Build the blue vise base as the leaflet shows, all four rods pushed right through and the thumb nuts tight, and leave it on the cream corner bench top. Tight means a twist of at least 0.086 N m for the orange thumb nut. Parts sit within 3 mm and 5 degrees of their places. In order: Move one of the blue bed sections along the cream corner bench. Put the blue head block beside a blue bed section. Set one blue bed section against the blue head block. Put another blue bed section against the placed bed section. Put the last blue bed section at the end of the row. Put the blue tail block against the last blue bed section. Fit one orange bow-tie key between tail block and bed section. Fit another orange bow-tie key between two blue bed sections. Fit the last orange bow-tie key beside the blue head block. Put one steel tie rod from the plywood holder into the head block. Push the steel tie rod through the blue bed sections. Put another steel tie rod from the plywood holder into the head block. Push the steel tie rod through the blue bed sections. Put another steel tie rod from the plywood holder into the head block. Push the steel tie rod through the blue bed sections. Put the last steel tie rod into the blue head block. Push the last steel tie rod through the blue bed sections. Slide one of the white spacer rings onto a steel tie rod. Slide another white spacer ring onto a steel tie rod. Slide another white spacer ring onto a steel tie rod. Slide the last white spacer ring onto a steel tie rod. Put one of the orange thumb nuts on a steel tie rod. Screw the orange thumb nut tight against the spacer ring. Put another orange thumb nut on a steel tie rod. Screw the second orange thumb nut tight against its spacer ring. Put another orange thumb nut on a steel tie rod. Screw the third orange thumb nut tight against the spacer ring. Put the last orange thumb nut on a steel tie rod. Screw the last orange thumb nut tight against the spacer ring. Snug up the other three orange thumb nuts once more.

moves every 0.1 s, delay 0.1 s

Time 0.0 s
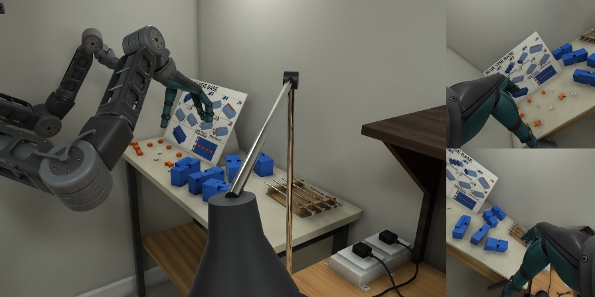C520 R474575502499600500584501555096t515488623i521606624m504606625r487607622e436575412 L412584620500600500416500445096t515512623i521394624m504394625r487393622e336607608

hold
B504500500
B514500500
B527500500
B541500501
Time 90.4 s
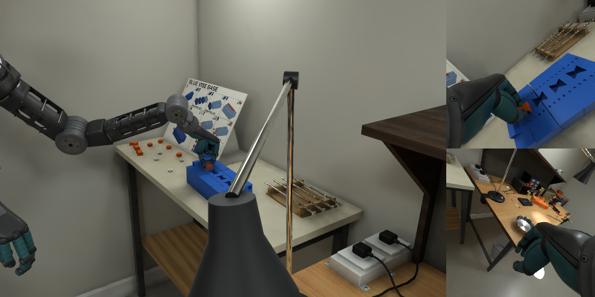C520 R402620413502600504590500456018t515530624i523563626m506563626r490541566e314589357 L487633567496600501410496457000t516463624i518444625m507455563r490457556e378606562

Lt499501500i497498500
Lt500503500i499496500
Lt501504500i499495500
hold
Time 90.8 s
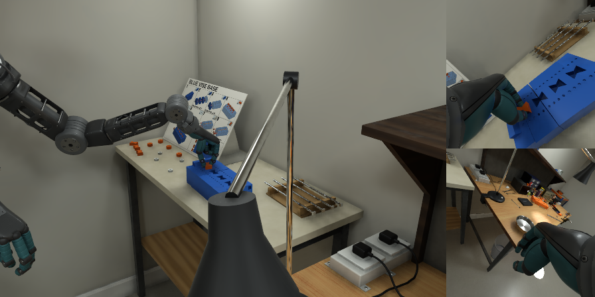C520 R402620413502600504590500456018t515530624i523563626m506563626r490541566e314589357 L486633566496600501410496457003t514466624i516441625m507455563r490457556e378606562

L500499500t500502500
hold
Lm500500502r500501502
L500500500m500501505r500501505
Lm500503506r500501506
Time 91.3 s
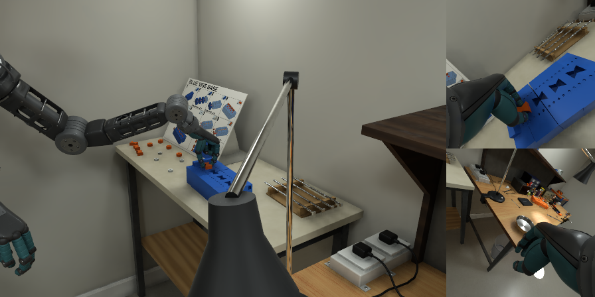C520 R402620413502600504590500456018t515530624i523563626m506563626r490541566e314589357 L486633566496600501410496457007t515469624i516438625m507455563r490457556e378606562

Lm499501506r500501506
Lr500501505
Lm500499504r500501504
L500500500500501499500m500500502
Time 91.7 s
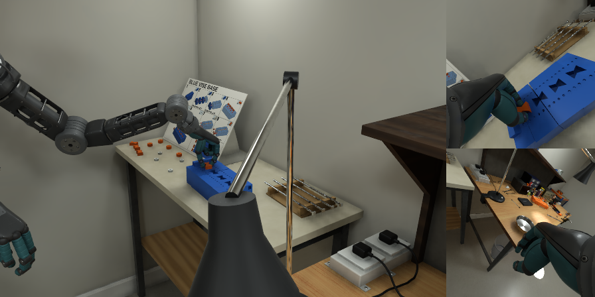C520 R402620413502600504590500456018t515530624i523563626m506563626r490541566e314589357 L486633566496600501410496457007t515469624i516438625m506457570r490459564e378606562

L500500500500501498500m500500502
L500500500499501497500m500500502
L500500500499502497500
hold
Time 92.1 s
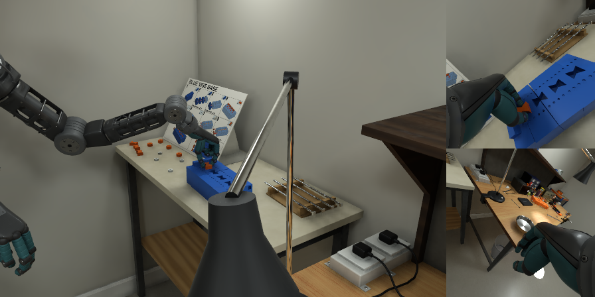C520 R402620413502600504590500456018t515530624i523563626m506563626r490541566e314589357 L487633566499600500409499458007t515469624i516438625m506457574r490460566e377607563

hold
hold
Lt500495500i500504500
hold
Li500505500
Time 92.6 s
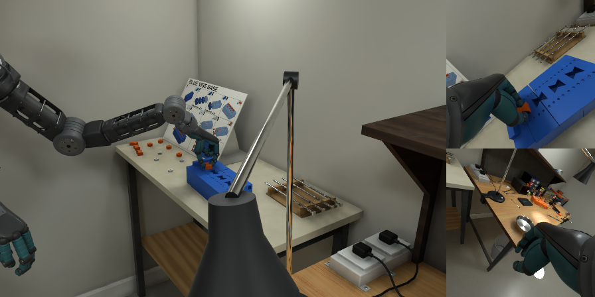C520 R402620413502600504590500456018t515530624i523563626m506563626r490541566e314589357 L487633566500600500409500459005t515468624i516439625m506457574r490460566e376607563

Lt500496500i500505500
Lt501493498i501507498m500500499r500500499
Lt502484494i503515494m500500497r500500497
Lt502478490i504521490
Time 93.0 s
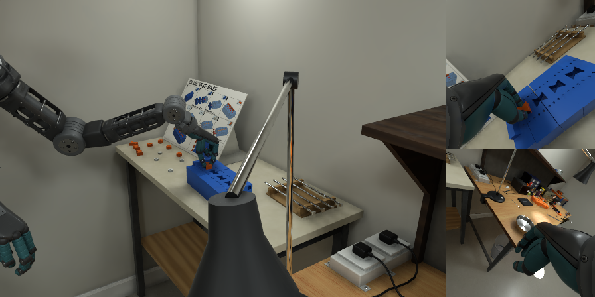C520 R402620413502600504590500456018t515530624i523563626m506563626r490541566e314589357 L487633566500600500409500459000t515464624i516443626m506457574r490460565e376607563

Lt502479491m500500497r500500497
Lt502478491i503521490m500500497r500500497
Lt503479492m500500497
Lm500500497r500500497
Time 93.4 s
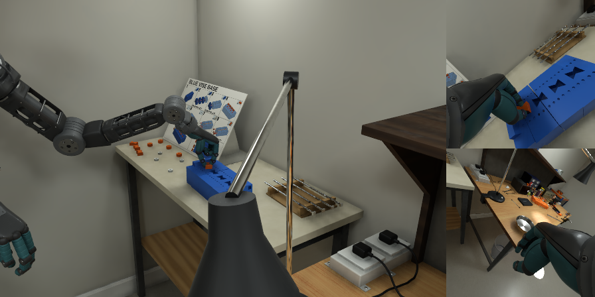C520 R402620413502600504590500456018t515530624i523563626m506563626r490541566e314589357 L487633566500600500409500459000t515463623i517443625m506457570r490460562e376607563

hold
Li503521491m500500497r500499497
hold
Lm500500497r500499498
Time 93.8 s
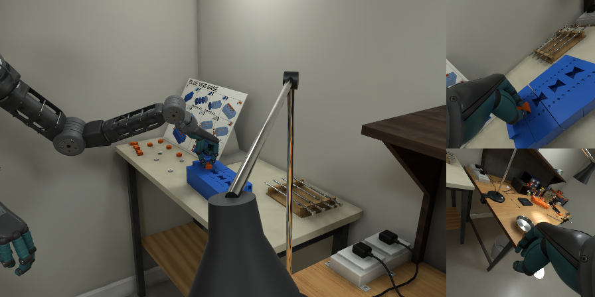C520 R402620413502600504590500456018t515530624i523563626m506563626r490541566e314589357 L487633566500600500409500459000t515463624i517443625m507457567r490459558e376607563

L500499500500499500500
L500497500501497499500
L500497499502492499500t504479492i501522490m500499499r500499499
L499499499503486498500
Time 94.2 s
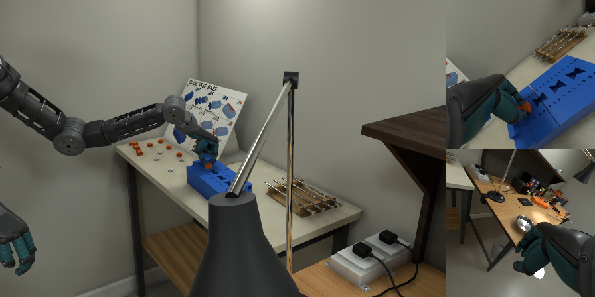C520 R402620413502600504590500456018t515530624i523563626m506563626r490541566e314589357 L487632567500600501410500457000t515462624i519443626m507457564r490458556e377607563

L499500498503485498500
L499502499503488498500
L500503500502492499500
L500504500
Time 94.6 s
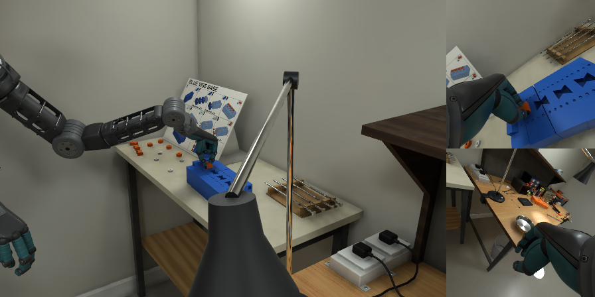C520 R402620413502600504590500456018t515530624i523563626m506563626r490541566e314589357 L486632566502600505419505441000t515463624i516443625m507456563r490457556e377608559

L500503500
L500502500
hold
hold
hold
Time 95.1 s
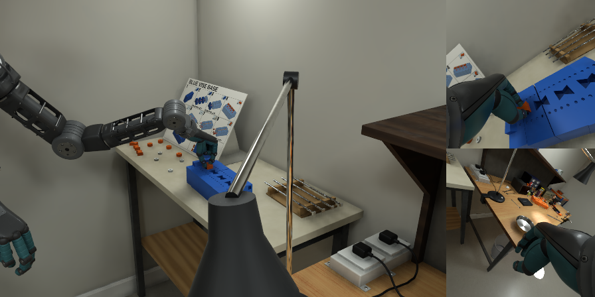C520 R402620413502600504590500456018t515530624i523563626m506563626r490541566e314589357 L486633566503600506421506438000t515463624i516443625m507456563r490457556e377608558

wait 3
L500499500
L500497500500500501500
L500496501502502506500
L500496503503505511500
L500497504503506514500
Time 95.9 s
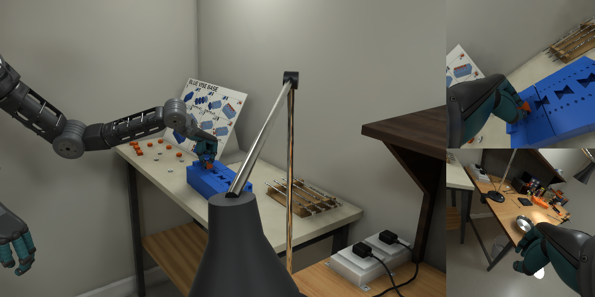C520 R401620413502600504590500456018t515530624i523563626m506563626r490541566e314589357 L486632567497600507420502440000t515463624i516443625m507456563r490457556e381606558

L499498503503506514500
L499499501502504509500
hold
hold
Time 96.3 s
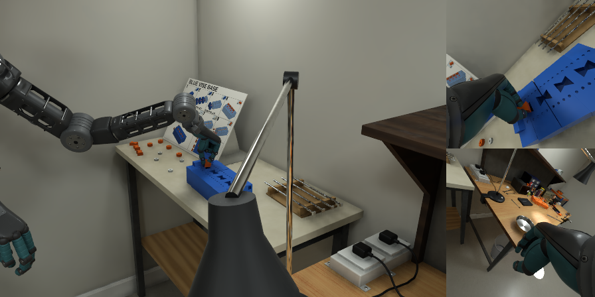C520 R402620413502600504590499456018t515530624i523563626m506563626r490541566e314589357 L485631568482598511417491446000t515463624i516443625m507456563r490457556e385602558

hold
hold
L500501500499500500500
L500503501498500501500
L500504501498499501500
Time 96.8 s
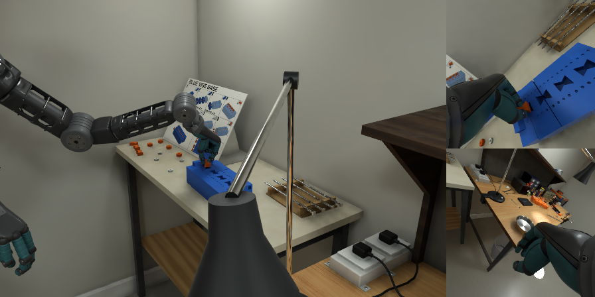C520 R402620413502600504590500456018t515530624i523563626m506563626r490541566e314589357 L485631568482598511416490446000t515463624i516443625m507456563r490457556e385602558

L500503500498499500500
L501502500498500500500
hold
L502500500
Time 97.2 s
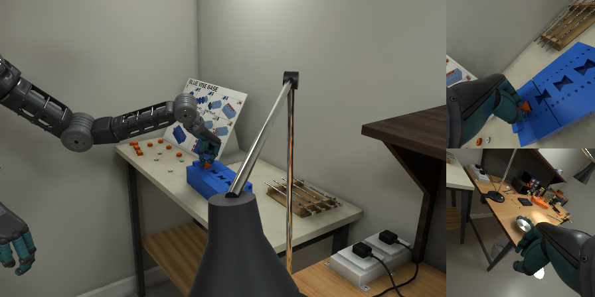C520 R402620413502600504590500456018t515530624i523563626m506563626r490541566e314589357 L485633568481598508417488446000t515463624i516443625m507456563r490457556e385602558

L503500500
hold
L502500500501500500500
L500500499504500496500t505479491m500499499r500499500e495503504
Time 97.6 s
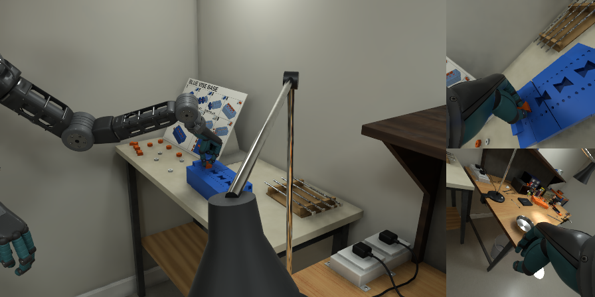C520 R402620413502600504590500456018t515530624i523563626m506563626r490541566e314589357 L486633568481598508417488446000t515463624i516443625m507456563r490457556e386601558

L499500498506499493500
L497501498507499491500
L497501498507500491500
L499501500505500495500
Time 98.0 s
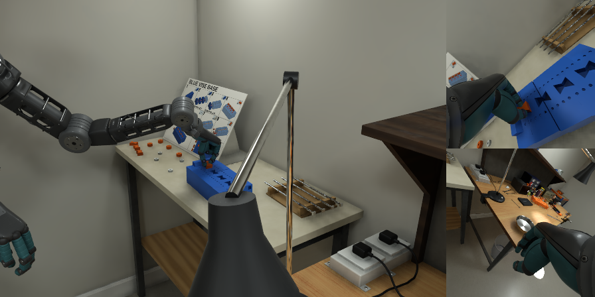C520 R402620413502600504590500456018t515530624i523563626m506563626r490541566e314589357 L486633568489598515417500444000t516463624i516443625m507455562r490457556e383603559

hold
L501500502500499500500
hold
L500500502
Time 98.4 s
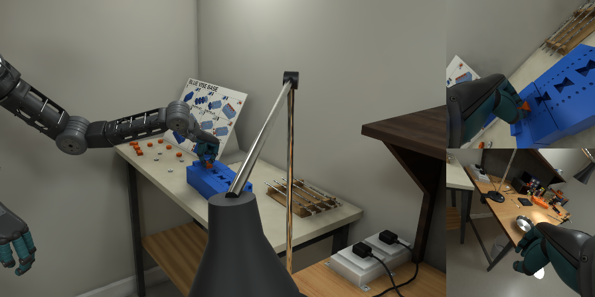C520 R402620413502600504590500456018t515530624i523563626m506563626r490541566e314589357 L486633568494598519417506444000t516463624i516443625m507455562r490456556e380605560

L500500502500499499500
L500500502500499498500
L499500501499500496500
L498501501498500495500
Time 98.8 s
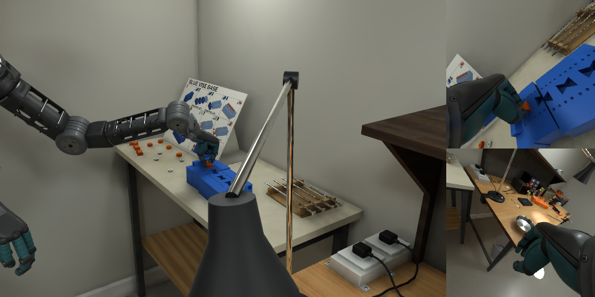C520 R402620413502600504590500456018t515530624i523563626m506563626r490541566e314589357 L486633569496598519418507443000t516463624i516443625m507455562r490456556e379606560

L498501500498500495500
L498501500498500497500
hold
L499501499t503480492
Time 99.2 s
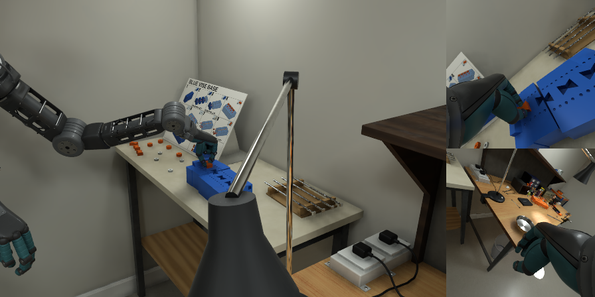C520 R402620413502600504590500456018t515530624i523563626m506563626r490541566e314589357 L486633569501599516418510443000t516462624i516443625m507455562r490456556e377607561

L499501499
L498501499
L498501499
hold
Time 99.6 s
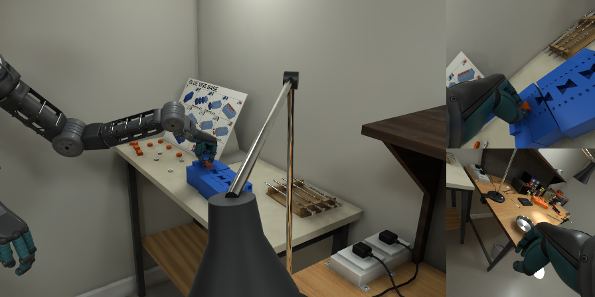C520 R402620413502600504590500456018t515530624i523563626m506563626r490541566e314589357 L485633568502599516418510443000t516462624i516443625m507455562r490456556e376607561

L499501499
L498501499
hold
L499501500499500501500
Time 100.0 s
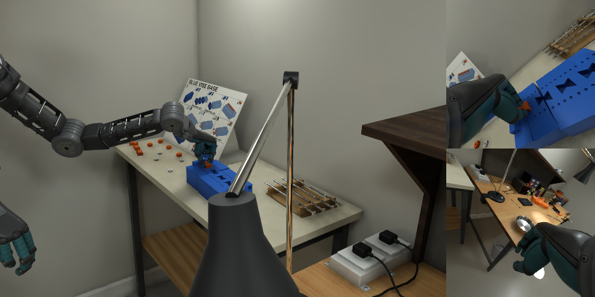C520 R402620413502600504590500456018t515530624i523563626m506563626r490541566e314589357 L485633568501599516418510443000t517462624i516443625m507455562r490456556e376608561

L500502501497500502500
L501502501495501502500
L501502501495501502500t502480492
L500502502494500499500
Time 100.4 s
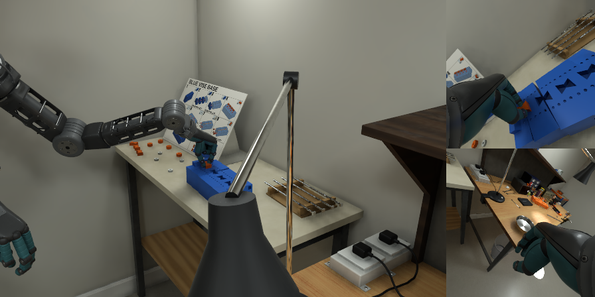C520 R402620413502600504590500456018t515530624i523563626m506563626r490541566e314589357 L485633568499600510418505443000t516462624i516443625m507455562r490456556e377607561

L499502503492500497500
L499502503494500497500
hold
hold
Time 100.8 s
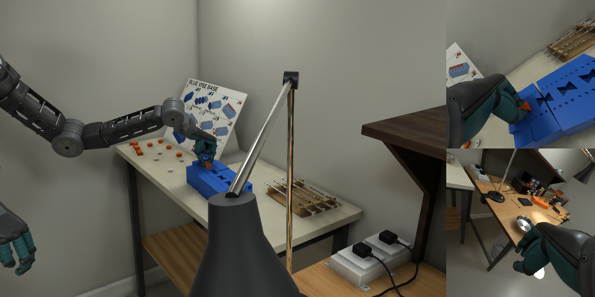C520 R402620413502600504590500456018t515530624i523563626m506563626r490541566e314589357 L485633569502600502418503443000t516463624i516443625m507455562r490456556e376608561

hold
hold
L500500500
L500498499
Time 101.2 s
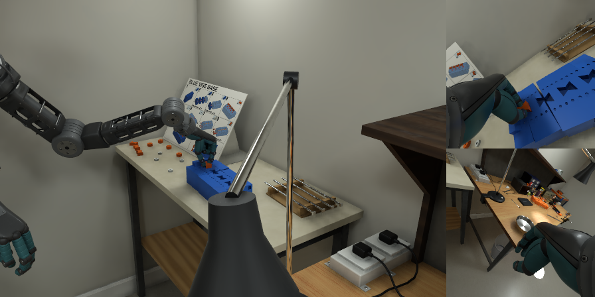C520 R402620413502600504590500456018t515530624i523563626m506563626r490541566e314589357 L485633569502600502418503443000t516462624i516443625m507455562r490456556e376608561

L501496498
L503495497
L505498496
L504502496
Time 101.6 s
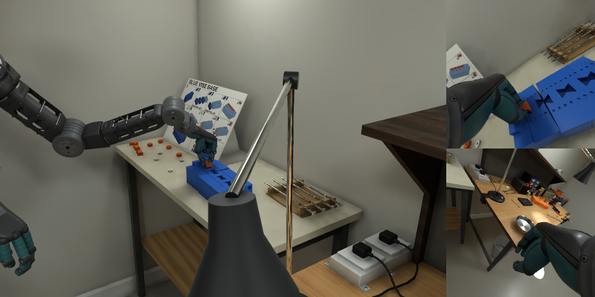C520 R402620413502600504590500456018t515530624i523563626m506563626r490541566e314589357 L486632568502600502418503443000t516463624i516443625m507455562r490456556e377607561

L502504497
L500504499
hold
L500501500t501480492
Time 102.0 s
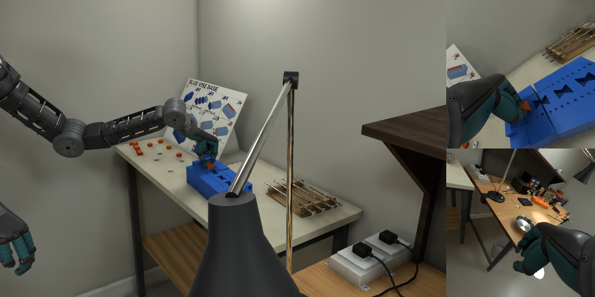C520 R402620413502600504590500456018t515530624i523563626m506563626r490541566e314589357 L487633567502600502418503443000t516463624i516443625m507455562r490456556e377607560

hold
hold
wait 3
L500500500
L500499500t501485495i503517493
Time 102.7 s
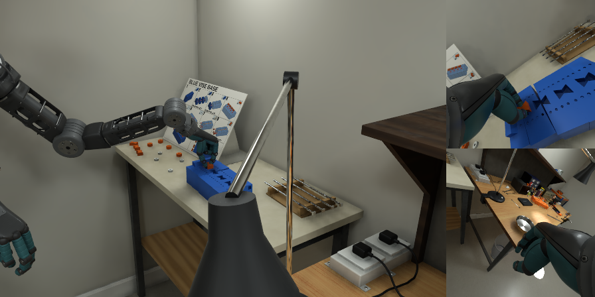C520 R402620413502600504590500456018t515530624i523563626m506563626r490541566e314589357 L487633567502600502418503443000t516463624i516443625m507455562r490456556e377607560

Lt500495498i501506498
Lt500501500i500499500
Lt500503500i499497500
Lt500503500i499496500
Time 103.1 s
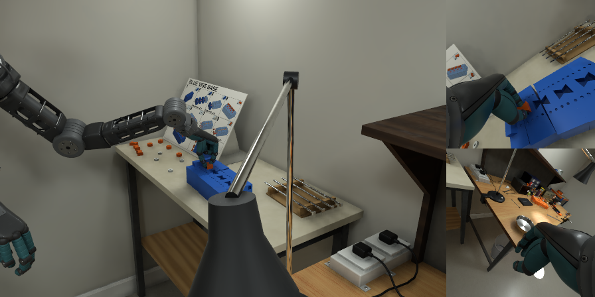C520 R402620413502600504590500456018t515530624i523563626m506563626r490541566e314589357 L487633567502600502418503443001t515464624i516442625m507455562r490456556e377607560

hold
Lm500500502r500501502
Lt500501500m500500504r500502506
Lt500501500m500501508r500503507
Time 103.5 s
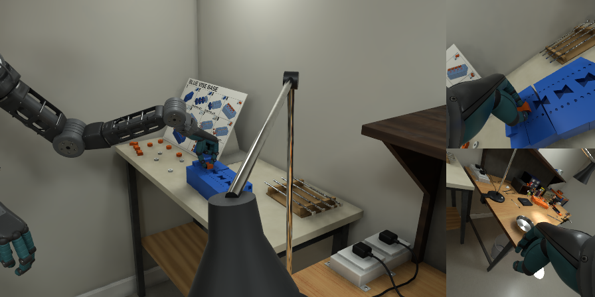C520 R402620413502600504590500456018t515530624i523563626m506563626r490541566e314589357 L487633567502600502418503443006t515467624i515438625m507455563r490457556e377607560

Lm500501504r500502506
Lm500502505r500501504
Lt500501501m500501504r500500503
hold
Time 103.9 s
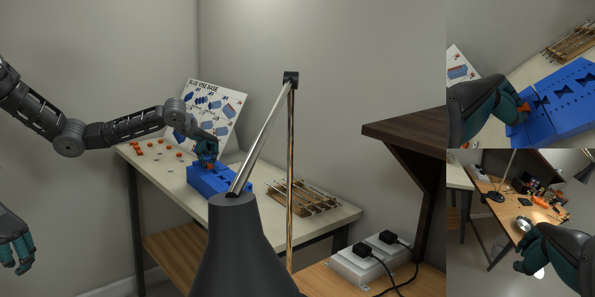C520 R402620413502600504590500456018t515530624i523563626m506563626r490541566e314589357 L487633567502600502418503443006t515468624i515438626m507457570r490460565e377607560

Lt500501500m499500502
L500499500499500500500m499499502
L501499501498500501500
L501499501498501502500
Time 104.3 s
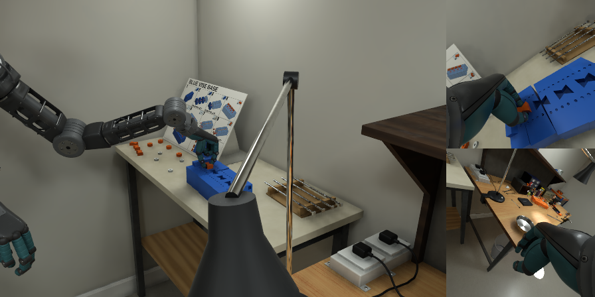C520 R402620413502600504590500456018t515530624i523563626m506563626r490541566e314589357 L487632567502600501418502443007t515469624i515438626m506457574r490460566e377607560

hold
L500500500499501501500
L500500500
Lt500495500i501505500
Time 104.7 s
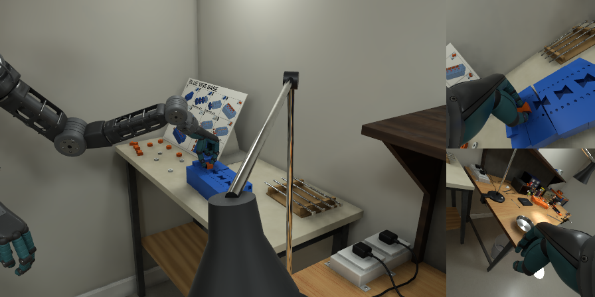C520 R402620413502600504590500456018t515530624i523563626m506563626r490541566e314589357 L487632567500600499417499444007t515469624i515438626m506456574r490460566e378606560

hold
Li500506500
Lt500499500i500503500
Lt501492498i501509497m500500499r500500499
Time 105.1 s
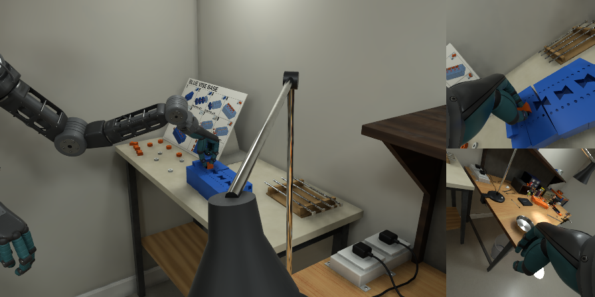C520 R402620413502600504590500456018t515530624i523563626m506563626r490541566e314589357 L487632567500600499417499444002t515466625i516442626m506456574r490460566e379606560

Lt502483494i503516493m500500497r500500497
Lt503477491i504521490
Lm500500497r500500497
Lt502478491i503521491m500500497r500500497
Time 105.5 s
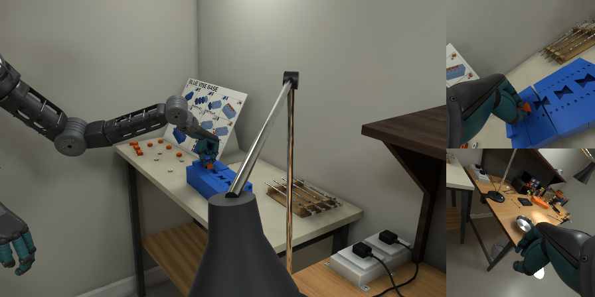C520 R402620413502600504590500456018t515530624i523563626m506563626r490541566e314589357 L487632567500600499417499444000t515464624i517444625m506456571r490460563e379606560

Lm500500497
Li502521490m500500497r500500497
hold
Lt505479492i501522490m501500497r500499497
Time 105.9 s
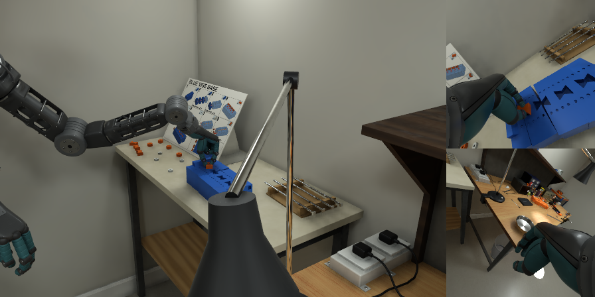C520 R402620413502600504590500456018t515530624i523563626m506563626r490541566e314589357 L487632567500600499417499444000t513463624i516444625m506456567r490460559e379606560

hold
Lt506479492i504521491m500500497r500499498
hold
L499499501501501500500
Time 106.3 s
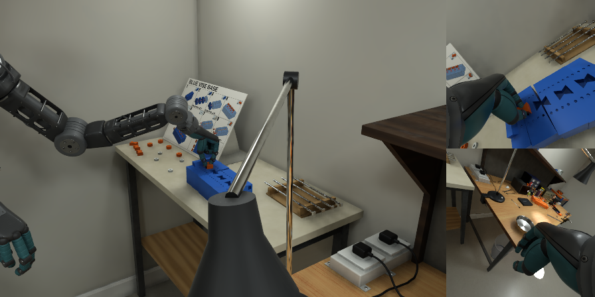C520 R402620413502600504590500456018t515530624i523563626m506563626r490541566e314589357 L487632567500600499417499444000t515464624i516444625m506456564r490458556e379606560

L499500501m500499498r500498499
L499503501
L500504500
L500503500500500501500
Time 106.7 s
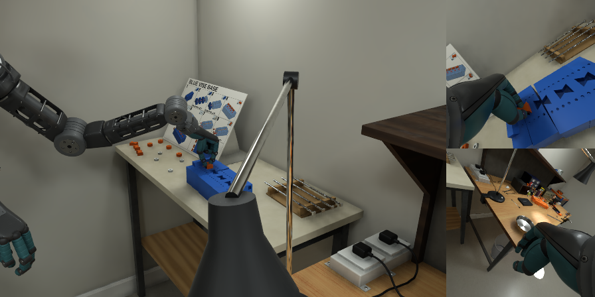C520 R402620413502600504590500456018t515530624i523563626m506563626r490541566e314589357 L487632567500600500417500445000t515464624i516444625m506455562r490457556e378606561

hold
hold
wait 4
L499500499
L499498500500500501500
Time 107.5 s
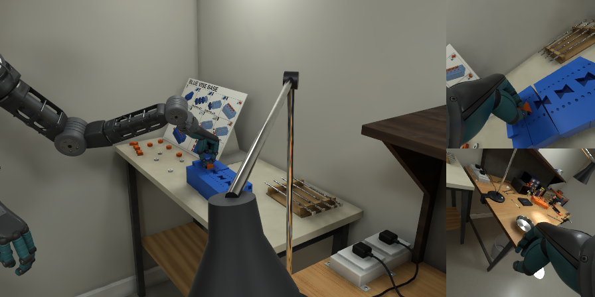C520 R402620413502600504590500456018t515530624i523563626m506563626r490541566e314589357 L487632567499600500416500445000t515464624i516444625m506455562r490456555e378606560

L499497501502499506500
L500497502503499511500
L501497502504499514500
L500498502504499514500
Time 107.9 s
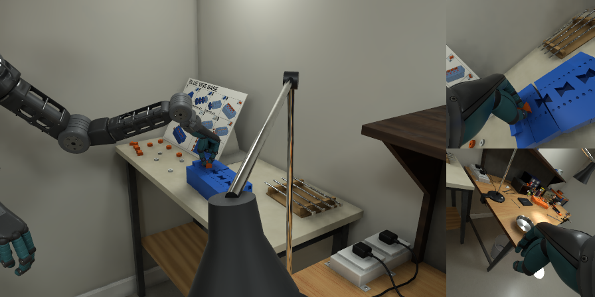C520 R402620413502600504590499456018t515530624i523563626m506563626r490541566e314589357 L486631568489599503417492444000t515464624i516444625m506455562r490456555e382604560

L500499501502499509500
hold
hold
hold
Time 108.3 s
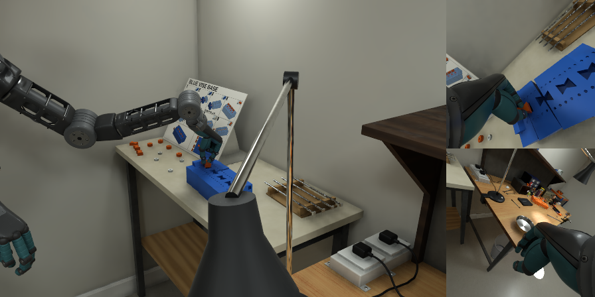C520 R402620413502600504590500456018t515530624i523563626m506563626r490541566e314589357 L486631568478597506419485443000t515464624i516444625m506455562r490456555e388599558

hold
L500501501499500500500
L499502502498500500500
L499503502497501500500
L500503501497501500500
